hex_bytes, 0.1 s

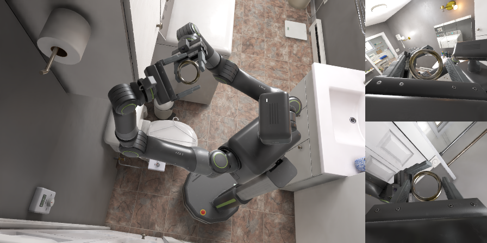R 78 618 435, -2 -27 -96, 81 -57 15, 70. L 75 610 430, 87 2 49, 44 42 -79, 90. Camera 2459, 8 91 40, 100 -9 0

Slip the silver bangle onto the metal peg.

80080080080080080072F8057FF7FC8008008008C4
